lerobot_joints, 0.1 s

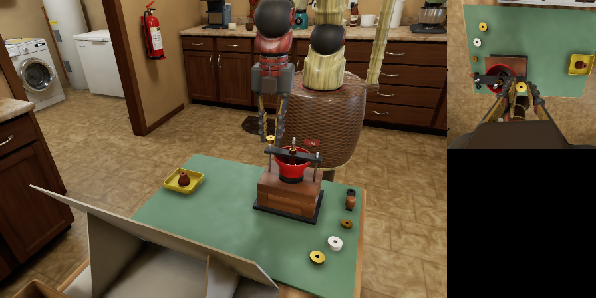R joints 7 15 27 85 0 54 -9, 626 -70 1049, 0 1 -100, 4 -100 -1, 23. Torso joints 254. Camera 1267 78 1399, -79 -35 -51, -38 93 -5
{"j1.pos": 7.0, "j2.pos": 15.0, "j3.pos": 26.7, "j4.pos": 84.6, "j5.pos": 0.4, "j6.pos": 53.8, "j7.pos": -9.4, "grip.pos": 18, "t1.pos": 254.4}

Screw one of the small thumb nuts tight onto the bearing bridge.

{"j1.pos": 7.1, "j2.pos": 15.1, "j3.pos": 26.7, "j4.pos": 84.6, "j5.pos": 0.4, "j6.pos": 53.7, "j7.pos": -9.6, "grip.pos": 11, "t1.pos": 254.4}
